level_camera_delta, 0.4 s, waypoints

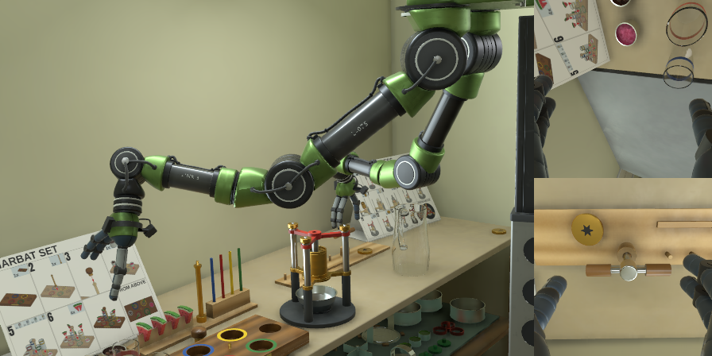R 244 609 2223, 0 100 0, -62 0 -78, 112, tips 0 -65 146, 12 65 146, -12 64 147. L -378 469 1381, -48 87 8, 51 35 -79, 126, tips 0 75 145, 12 -74 147, -12 -74 147. Base. Camera 744, -1 20 98, 100 5 0

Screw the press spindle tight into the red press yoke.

R495539501500499500501t500500500i500500500m500500500 L500500500 B500500500
